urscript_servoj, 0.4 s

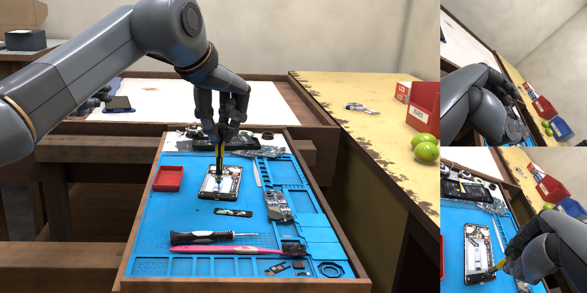R joints 50 37 -31 86 46 -70 16, 721 -149 125, 7 3 -100, 92 39 8, 4, tips 16 35 123, 24 56 125, 6 54 125, -14 43 56. L joints 121 14 -127 114 -145 100 60, 549 22 159, 89 -45 -2, -45 -89 -5, 43, tips 17 -17 124, 26 -76 125, 6 -76 125, -13 -40 67. Torso joints 497. Camera 451 -746 353, 39 85 -36, 91 -40 3
servoj([0.8715, 0.6456, -0.5497, 1.5055, 0.8110, -1.2177, 0.2777]) # right
rq_move(244) # right
set_thumb([0.016, 0.035, 0.123]) # right
set_index([0.024, 0.056, 0.125]) # right
set_middle([0.006, 0.054, 0.125]) # right
set_ring([-0.014, 0.043, 0.056]) # right
servoj([2.1144, 0.2507, -2.2150, 1.9859, -2.5341, 1.7514, 1.0446]) # left
rq_move(141) # left
set_thumb([0.017, -0.017, 0.124]) # left
set_index([0.026, -0.076, 0.125]) # left
set_middle([0.006, -0.076, 0.125]) # left
set_ring([-0.013, -0.040, 0.067]) # left
set_torso([0.497])

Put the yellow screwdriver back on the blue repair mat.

servoj([0.8766, 0.6436, -0.5504, 1.4996, 0.8121, -1.2178, 0.2763]) # right
rq_move(255) # right
set_thumb([0.017, 0.042, 0.121]) # right
set_index([0.024, 0.051, 0.123]) # right
set_middle([0.006, 0.050, 0.123]) # right
set_ring([-0.013, -0.040, 0.066]) # left
